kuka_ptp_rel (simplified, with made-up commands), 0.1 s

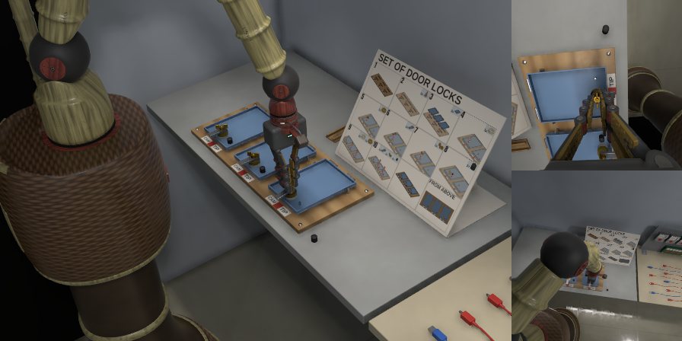R joints 19 20 46 96 0 19 -120, 477 -154 891, 0 0 -100, -98 -19 0, 11. Torso joints 349. Base. Camera 86 -1443 1959, 19 77 -61, 95 -31 -10

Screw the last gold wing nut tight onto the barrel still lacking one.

PTP_REL {A1 0.04, A2 -0.12, A3 0.08, A4 0.12, A5 -0.20, A6 -0.32, A7 12.14}
GRIP(0.0)
